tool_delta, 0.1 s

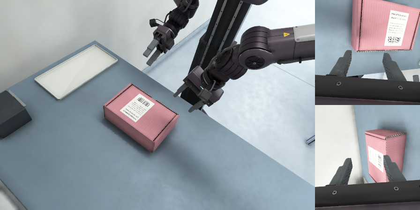R 39 557 644, -53 42 -73, 25 91 34, 60. L 163 538 432, -36 93 9, -76 -35 55, 60. Base. Camera 732, 11 79 60, 99 -13 0

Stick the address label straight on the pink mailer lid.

done
